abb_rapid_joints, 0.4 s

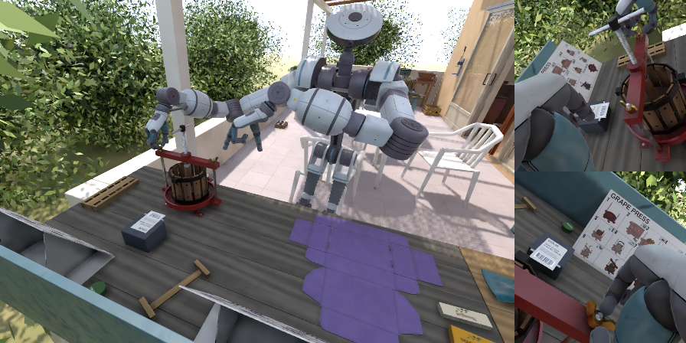R joints 52 51 -11 76 60 -73 -16, 785 -592 270, 6 0 -100, 98 21 6, 8, tips 25 38 133, 26 78 136, 9 56 79. L joints 90 21 -74 102 58 -68 34, 675 -171 355, 6 -6 -100, -69 72 -8, 85, tips 22 14 152, 21 -129 153, 9 -55 93. Torso joints 543. Base. Camera 1373 371 743, -72 -48 -49, -57 82 4
T_ROB_R: MoveAbsJ [52.1,50.9,-11.1,76.2,60.4,-73.0,-16.3], vmax, fine, tool0;
T_ROB_R: g_MoveTo 8.0;
T_ROB_R: Set_thumb [25.4,38.4,133.5];
T_ROB_R: Set_index [26.2,77.5,136.1];
T_ROB_R: Set_middle [8.8,56.1,78.8];
T_ROB_L: MoveAbsJ [90.3,21.3,-73.7,102.4,58.4,-68.3,33.9], vmax, fine, tool0;
T_ROB_L: g_MoveTo 85.5;
T_ROB_L: Set_thumb [21.6,14.1,151.8];
T_ROB_L: Set_index [21.4,-129.1,152.7];
T_ROB_L: Set_middle [8.7,-54.5,92.8];
Set_torso [542.9];
Set_base [0.0,0.0,0.0];

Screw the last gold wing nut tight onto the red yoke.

T_ROB_R: MoveAbsJ [50.7,51.9,-10.2,77.0,61.2,-73.0,-16.5], vmax, fine, tool0;
T_ROB_R: g_MoveTo 30.6;
T_ROB_R: Set_thumb [24.0,22.5,135.8];
T_ROB_R: Set_index [23.7,96.8,134.4];
T_ROB_R: Set_middle [8.8,55.5,88.7];
T_ROB_L: g_MoveTo 85.6;
T_ROB_L: Set_thumb [21.2,13.1,152.0];
T_ROB_L: Set_index [21.5,-128.7,152.9];
T_ROB_L: Set_middle [8.7,-54.5,92.7];
Set_base [-0.1,0.0,0.0];
